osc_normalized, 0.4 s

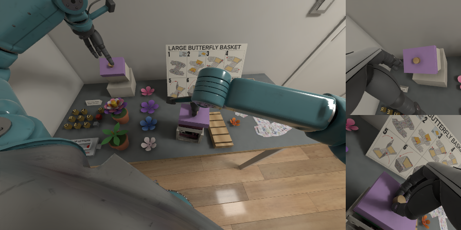R 447 113 157, 0 0 -100, 95 31 0, 14, tips 15 30 124, 21 58 126, 4 59 125. L 409 508 285, 12 -9 -99, -22 -97 6, 96, tips 15 12 123, 21 -106 124, 4 -106 125. Base. Camera 150 38 510, 52 31 -79, 51 -86 0

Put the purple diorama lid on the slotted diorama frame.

[-0.083, 0.021, -0.001, -0.104, 0.038, -0.015, 1.00, 0.000, 0.000, 0.000, 0.000, 0.000, 0.000, 0.000, 0.000, 0.000, 0.000, 0.000, 0.000, 0.000, 0.000, 0.000, -1.00, 0.000, 0.000, 0.000, 0.000, 0.000, 0.000, 0.000, 0.000, 0.000, 0.000, 0.000, 0.000]
